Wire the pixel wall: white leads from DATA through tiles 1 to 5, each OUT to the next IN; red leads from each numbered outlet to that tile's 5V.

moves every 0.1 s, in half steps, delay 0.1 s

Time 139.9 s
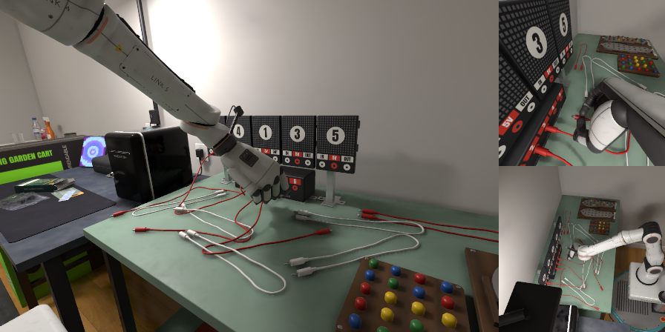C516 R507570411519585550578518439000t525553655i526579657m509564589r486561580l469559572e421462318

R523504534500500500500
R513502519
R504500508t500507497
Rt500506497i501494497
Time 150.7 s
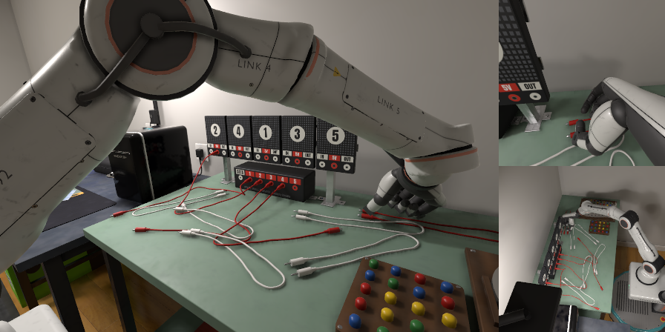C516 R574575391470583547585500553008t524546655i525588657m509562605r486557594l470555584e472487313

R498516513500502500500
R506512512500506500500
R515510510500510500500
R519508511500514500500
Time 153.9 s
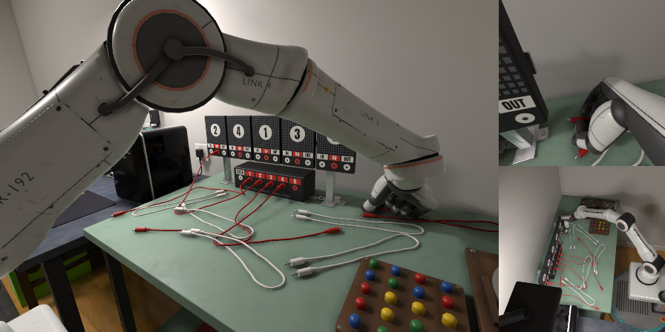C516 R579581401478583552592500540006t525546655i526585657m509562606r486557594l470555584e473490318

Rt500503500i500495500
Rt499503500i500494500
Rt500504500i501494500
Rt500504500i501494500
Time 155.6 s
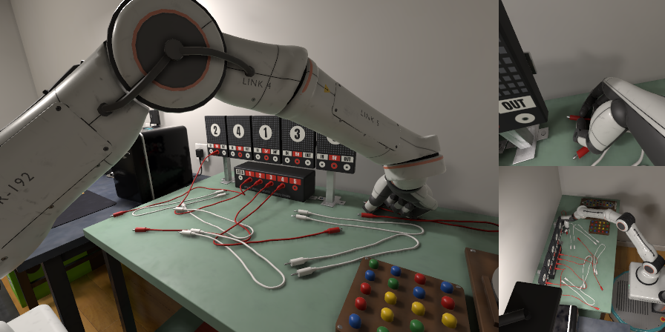C516 R579581401478583552592500540000t524551655i527577657m509562593r486558583l469558575e473490318

Rt501505498i501495497r500501499
Ri500495498
hold
R497498500
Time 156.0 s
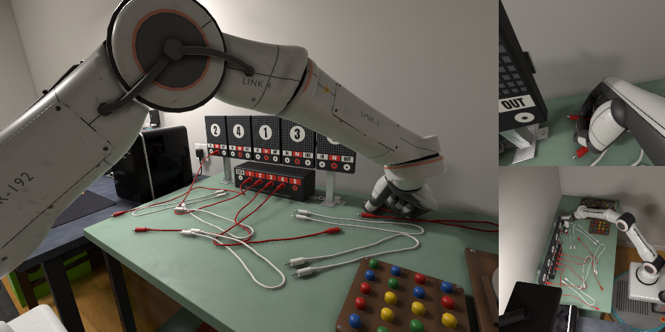C516 R579581400478583552592500540000t524551654i527576657m509563592r486560582l469558574e473490318

R497494500
R497486500
R500478500
R507478505
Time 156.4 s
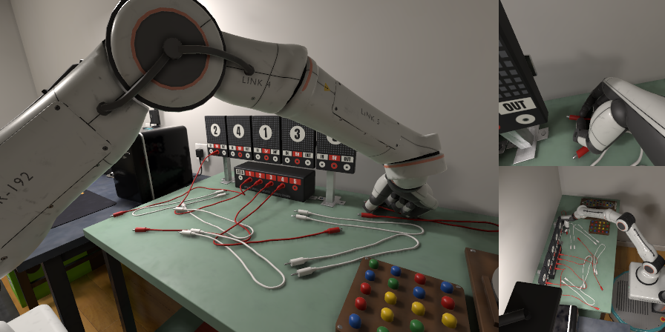C516 R579580400478583552592500540000t524551655i526576657m509563592r486560582l469558574e473490318

R520486510
R523500512
R519510508
R508514506
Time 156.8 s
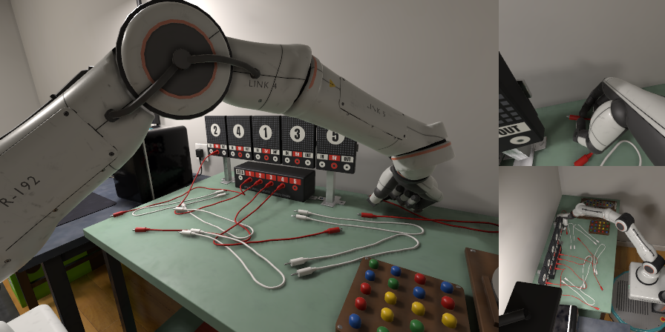C516 R583576402478583551592500540000t524551655i526576657m509563592r486560582l469558574e475493319

R503514502m500500499
R497510500
R496504499
hold
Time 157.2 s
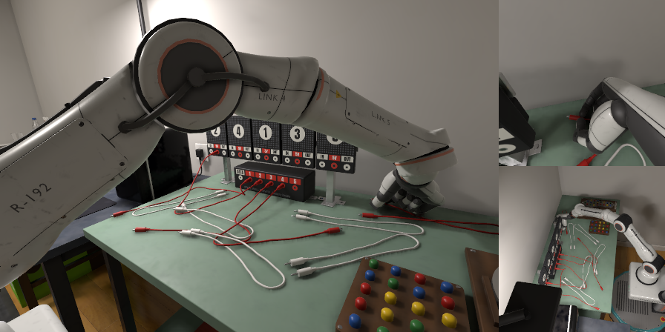C516 R585580403477583551592500540000t524551655i526576657m509563591r486560582l469558574e476495319

hold
R497500500m500500501
Rt500502499i500500498m500498504r500499503l501499502
Rt500499500i499506499m499499510r500496506l502496505
Rt500498500i499508499m500499507r500499507l500499506
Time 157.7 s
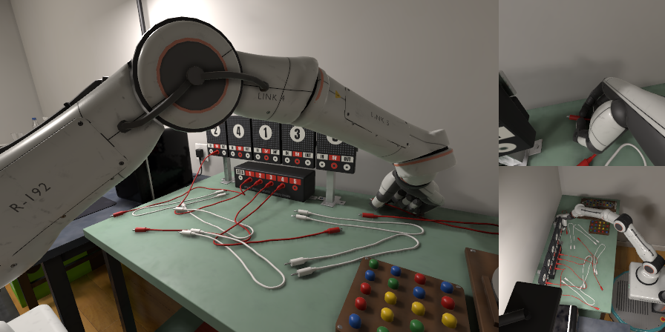C516 R585580403478583552592500540000t524551655i526576657m509562592r486560582l469558575e476495319

Rt500497500i499507500m500500505r500500506l500499505
Rm500500503r500500506l500500503
Rm500500503l501500502
Rm500500503l501500503
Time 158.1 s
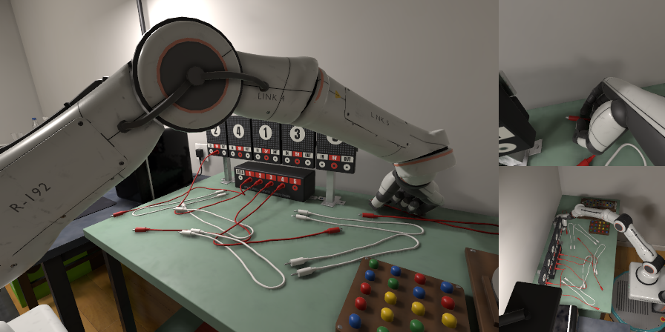C516 R585580403478583552592500540003t524549654i525584656m509561600r486558591l469556581e476495319

Rm500500503r500500501
R498504499m499500503
R497506500m499501503
R496506499
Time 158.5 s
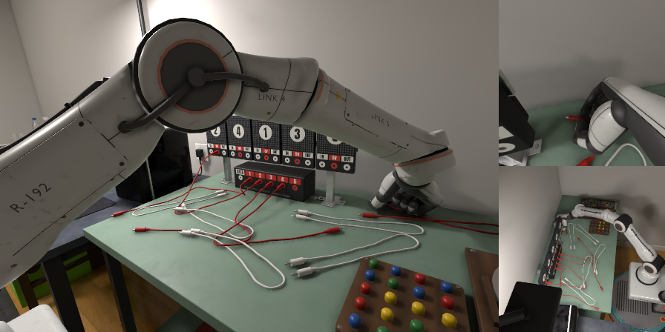C516 R585580403478583552592500540003t524548654i525585656m509561604r486557594l470556584e477495319

R496504499m500501501
hold
hold
R496506499
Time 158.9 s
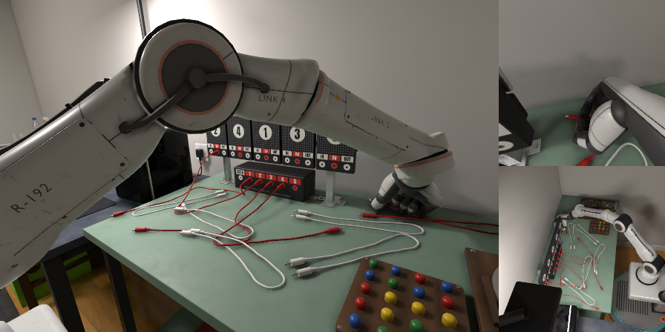C516 R585581403478583552592500540004t524548654i525585657m509562605r486557594l470556584e477496319

R496508499
R497508500l500499501
hold
hold
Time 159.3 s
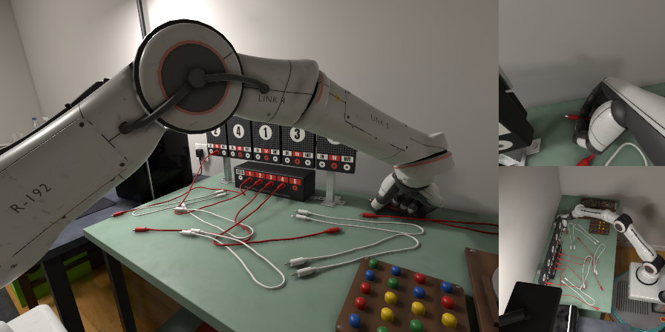C516 R585581403478583551592500539004t525548654i525585656m509562605r486557594l470555585e477496320

R494504501t499497501i500503500
R495502504t499496501
R493500507l500501500
R491500509t499496501
R493504507
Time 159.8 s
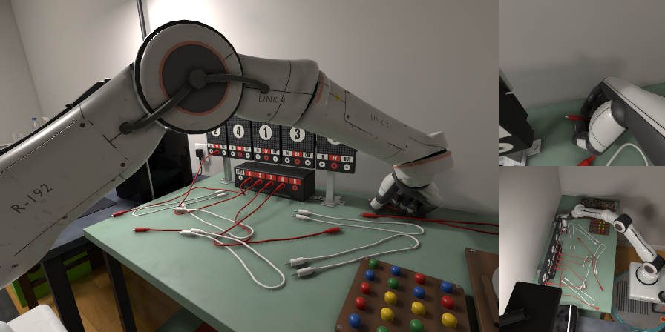C516 R585581403478583551592500539008t525546655i525588656m509562606r486557594l470555585e477496320

R496506502
hold
hold
R494506501t499501500i500499500
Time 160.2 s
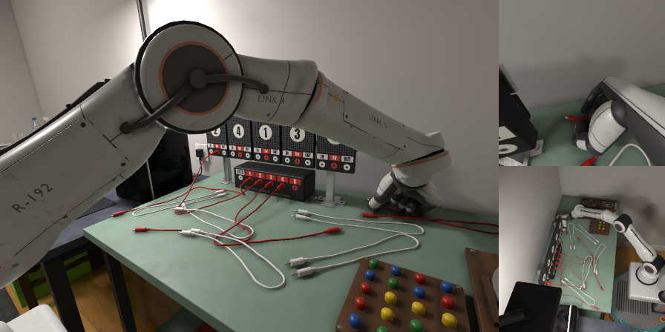C516 R585581404478583551592500539009t525544655i525588656m509562606r486557594l470556585e477496320

Rt500506500i500495500
hold
Ri500495500
Ri500495500
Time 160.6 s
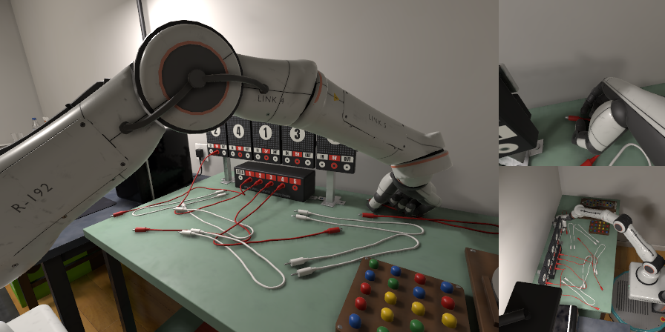C516 R584581404478583551592500539003t525549654i525585657m509562606r486557594l470556585e476496320

Rt499502500i500495500
Rt499502500i501495500
Rt499503500i501495500
Rt499504500i501495500
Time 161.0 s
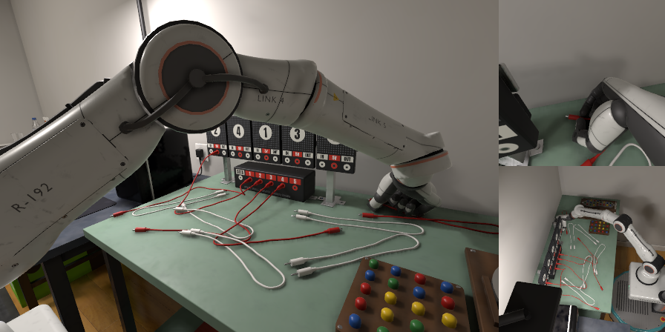C516 R584581404478583551592500539000t525551654i526580657m509562605r486557594l470556585e476496320

Ri500495499
Rt499500500i500499499
Rt500504498i501495497m500500498r500500498l500500498
Rt500507497i501492496m500499495r500500496l501500496
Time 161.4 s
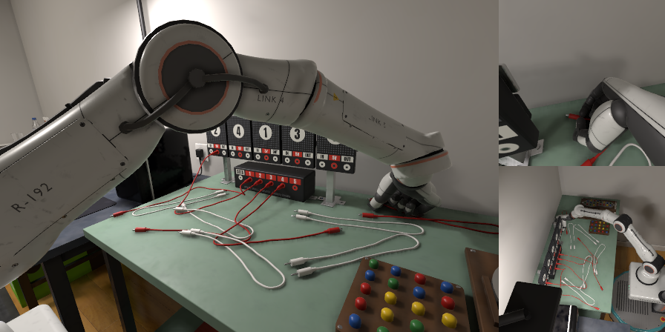C516 R584581404478583551592500539000t525552655i526577657m509562605r486557594l470556585e476496320

Rt500509496i501491495r500500496
Rm500500495r500500496l501501496
Ri502491495m500500495r500500496l501501496
Rr500500496
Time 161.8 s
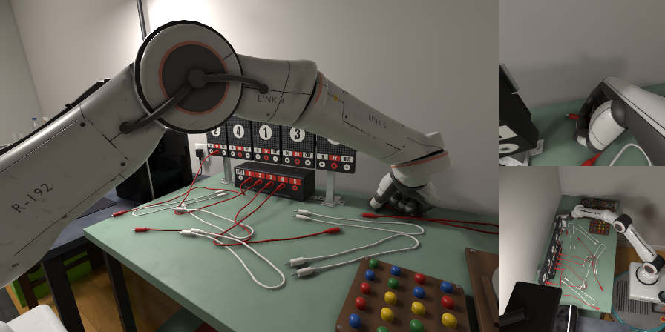C516 R584581404478583552592500539000t525552654i526577657m509561600r486557589l470556581e476496320

Rm500500496r500501496l500501497
Rm500500496r499501496l500501497
hold
Rt500507497i501493496m500500499r500500499
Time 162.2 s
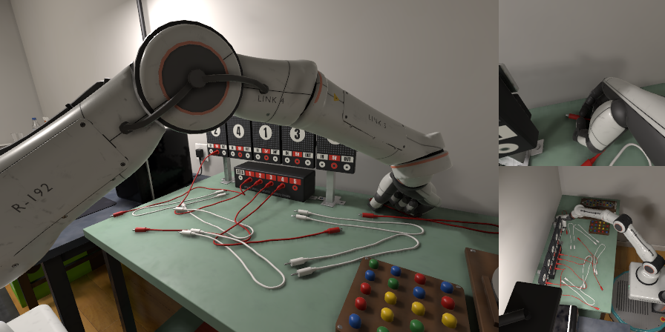C516 R584581404478583552592500539000t525552654i526577657m509561595r486558584l470558576e476496320

Rt500501499i500501498m500500503r500499503l501499502
Rt499496500i499508499m500500510r500499509l500499505
Rt499494500i499510499l500499505
Rt499493501l500499503
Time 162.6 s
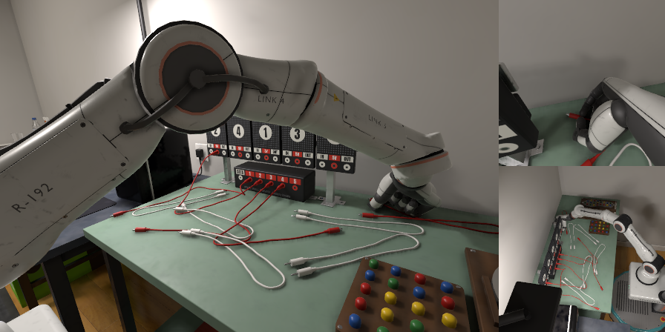C516 R584581404478583552592500539000t525552654i526579656m509561597r486556587l470557578e477496320

Rt499494502i499504501m500500503r500500503l500500502
Rt499495502m500501503r500501502l500500502
Rl500500502
Rt498497501l501500502
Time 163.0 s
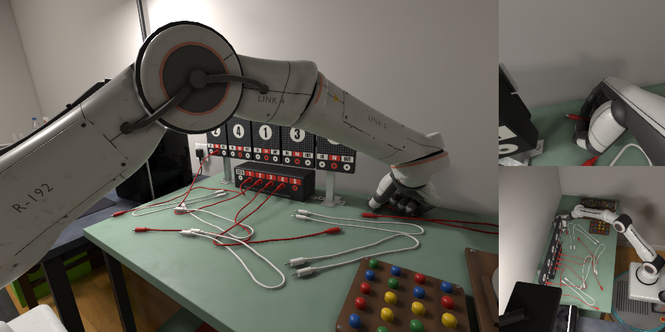C516 R584581404478583552592500539006t525547654i525587656m509561604r486556593l469556582e477496320

hold
Rt498498501l501499502
hold
R496504499
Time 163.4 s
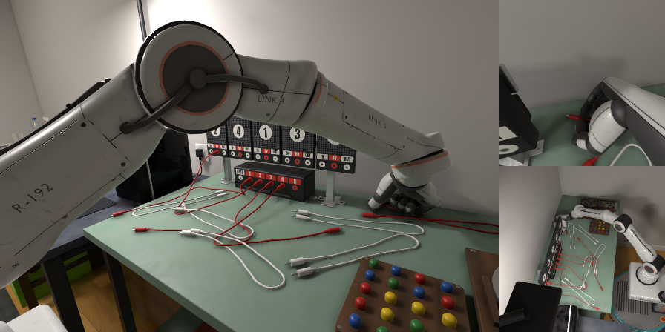C516 R584581404478583552592500539007t525546654i525587656m509562606r486557594l470556583e477496320

R496500499
R493496503500498500500t498499502
R489494509500494500500
R488496513501492498500i500499500
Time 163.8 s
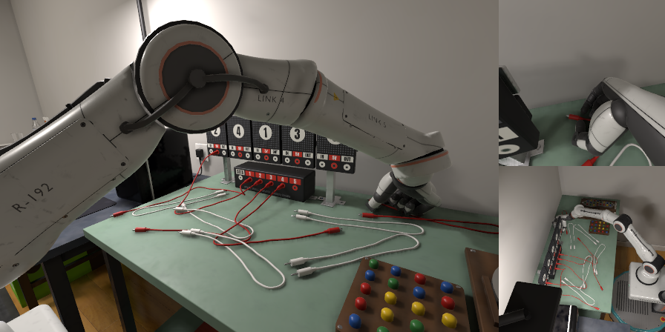C516 R584581405477583551592500540009t524545655i525587657m509562606r486557594l470555585e476496320

R489502512501494498500t501502499
R491506506500496500500
R494510501
R497508500t501501499
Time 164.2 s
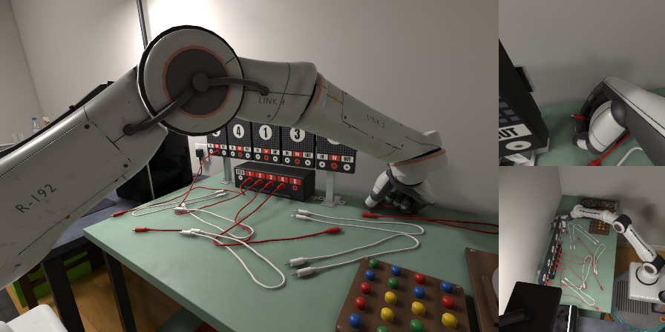C516 R582581407475583550590500544007t524546655i525587657m509562606r486557594l470555585e477497321

hold
hold
hold
hold
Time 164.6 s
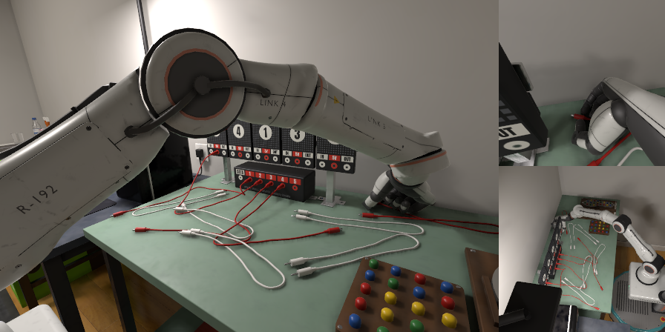C516 R582581407475583550590500544006t525547654i525586656m509562606r486557594l470555585e477497321

Rt499504500i500495500
hold
hold
Rt499503501i500495500
hold
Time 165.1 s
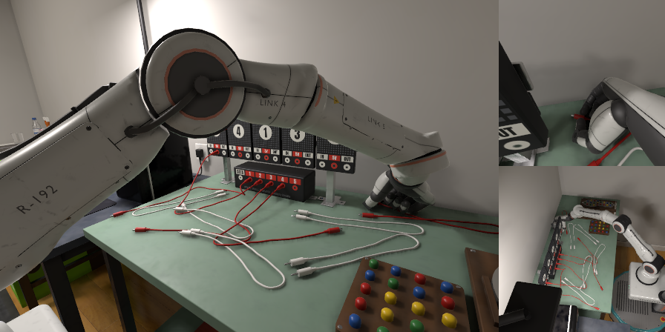C516 R582581407475583550590500544000t525550654i526582656m509562606r486557594l470555585e477497321

Rt499503501i500495500
Rt499501500i500498499m499500499
Rt500504498i501495497m500500497r500500497l500501497
Rt500508496i502492495m500499495r500500496l501500496
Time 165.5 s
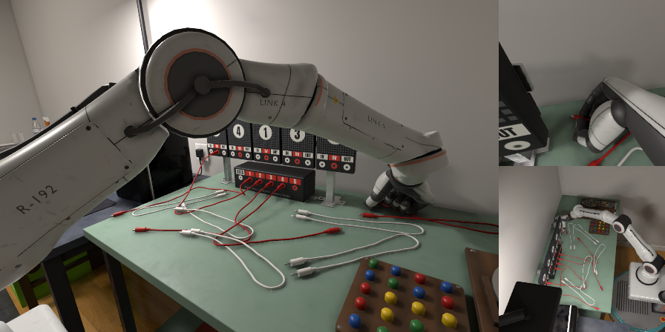C516 R582581407475583550590500544000t525551655i526579657m509562605r486557594l470555585e477497321

Ri501491496m500500495r500500496l501501496
Rt500508497m500500495r500500496l501501496
Rm500500495r500500496l501501496
Rm500500496r500500496
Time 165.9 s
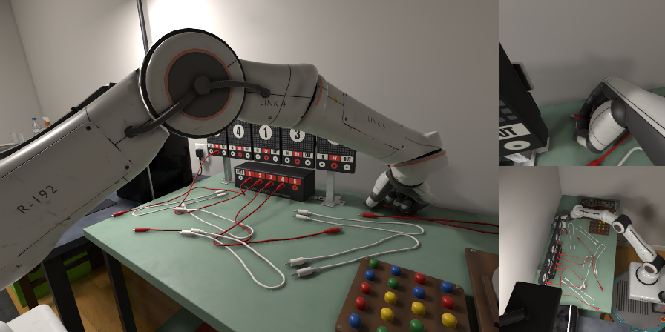C516 R582581407475583550590500544000t525552654i526577656m509562600r486557589l470556580e477497321

Ri501493496m500500496r499501496l500501497
Rm500500496r499501496l500501497
R496504499
R496500499m500500496r500501497l500501497
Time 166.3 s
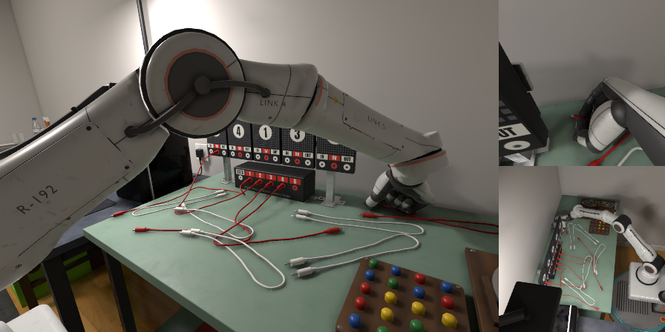C516 R582581407475583550590500544000t525552654i526577656m509562595r486557585l470557576e477497321

R496494499
R496484499m500501497r500502498l500501498
R496472499t500506498i501495498m500502498r499502498l500501499
R494460498500502500500t500504499i501497499
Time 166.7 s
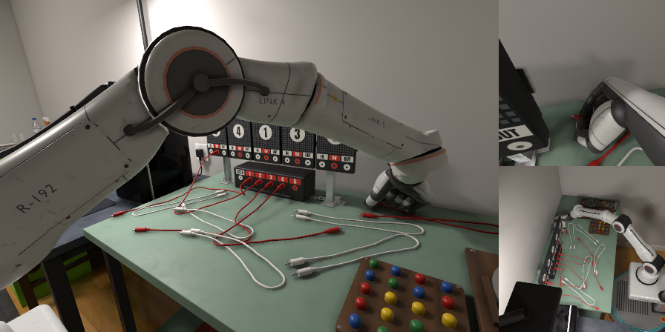C516 R582580407475583550590500544000t525552655i526577656m509562590r486559581l469559573e477496321

R483458493503506502500t500504498m500501501
R463464486507514505500r500501501l501499501
R445478480509522509500i500496498
R430488477510526510500m500499501
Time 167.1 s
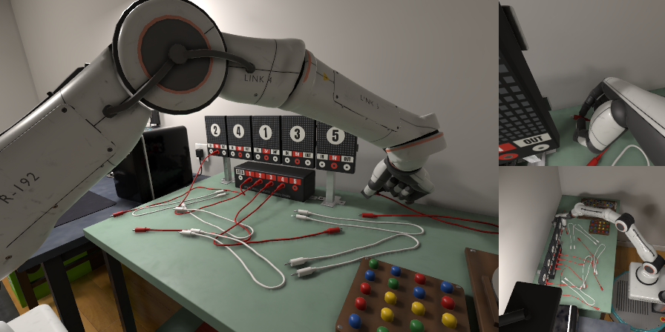C516 R579572406476581554592501539000t524552655i527578657m509564590r485560580l469559572e471489319

R421496473510532510500t501505498i501495498
R411500473507536507500t501506497i501494497m500500499r500501499
R404500476505538506500t501507497i501493496l500501499
R403500477502538504500t501508497i501492496
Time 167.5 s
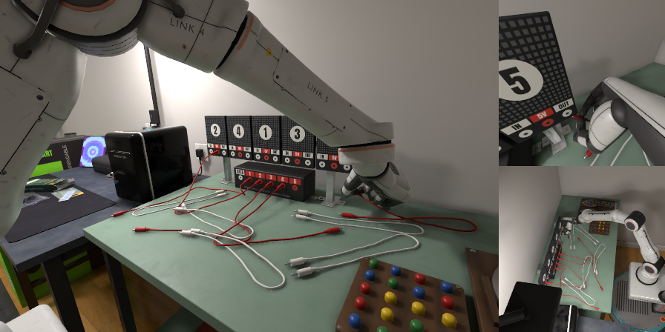C516 R563569401486575565599505516000t524552655i526577657m509563590r486561581l469559573e455473314

R407500482498534503500t501509496r500500499
R402504486495534504500
R397506490492538504500
R395506496491538506500
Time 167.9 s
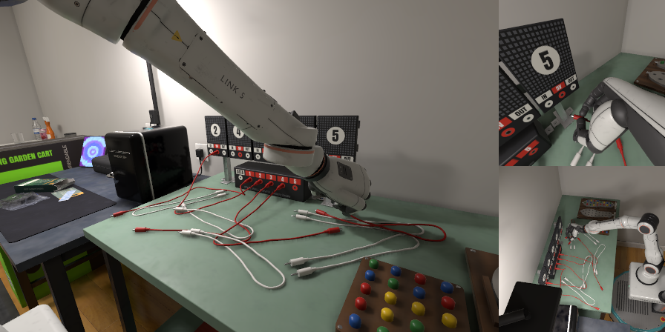C516 R544568396503575566599507487000t524552655i526577657m509564589r486561580l469560572e434463310

R397510503489536509500
R405512508487536515500
R414510520486534522500
R428508532489530526500
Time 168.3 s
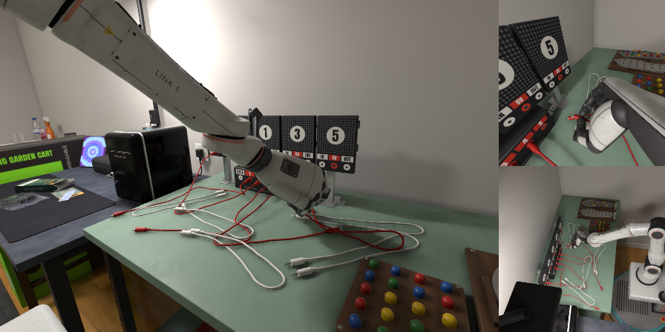C516 R525568395518579558590510458000t524552655i526577657m509564589r486561580l469560572e420459307

R455512546491522523500
R485516556494514518500
R512516558
R526512550
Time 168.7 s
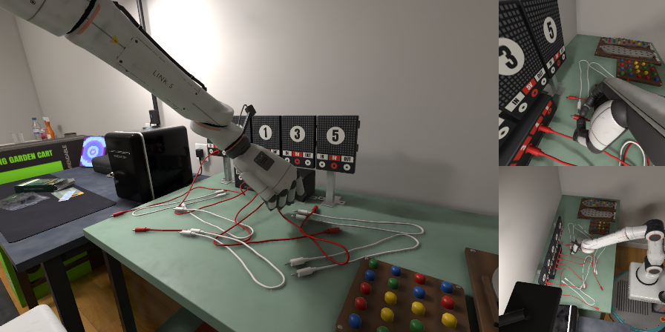C516 R515570403516585550578520441000t524552655i526577657m510564589r486561580l469560572e422461314

R523506534
R514500522
Rt501508496
Rt500505498i501494497m500500499
